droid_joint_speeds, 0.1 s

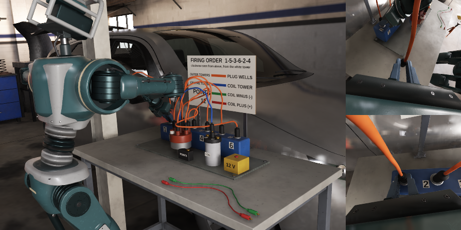R joints 84 -2 -102 72 43 -63 81, 596 105 940, 68 13 -72, 18 -98 -1, 19. L joints 103 89 -104 118 123 -58 -52, 397 274 1039, 23 -65 -72, -94 -33 0, 15. Torso joints 420. Base. Camera -507 -1169 1330, 65 73 -22, 74 -67 -5

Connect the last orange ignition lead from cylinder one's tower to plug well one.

[0.00, -0.02, 0.00, 0.00, 0.00, -0.05, 0.03, 1.00, 0.00, 0.01, 0.00, 0.01, 0.00, 0.00, 0.00, 1.00, 0.002, 0.000, 0.000, 0.00]
